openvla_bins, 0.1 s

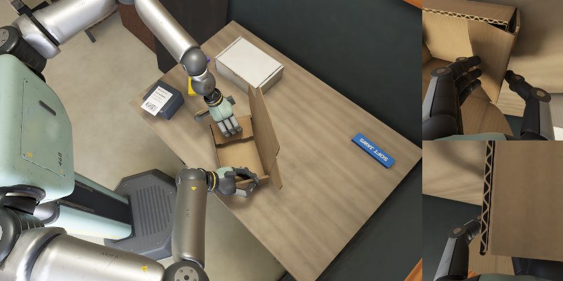R 139 140 904, 88 10 46, -18 -83 52, 4, tips 0 -6 143, 23 18 147, 0 16 147, -23 -8 141. L 79 -57 997, 44 51 74, -16 -76 63, 37, tips 0 28 145, 23 -28 147, 0 -26 147, -23 -27 147. Base. Camera 967, -11 -40 -91

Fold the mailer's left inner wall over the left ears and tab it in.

128 128 128 128 128 128 0 128 128 128 128 128 128 128 128 128 128 128 128 129 127 127 142 142 116 74 128 128 128 128 128 128 128 128 128 128 128 128 128 128 128
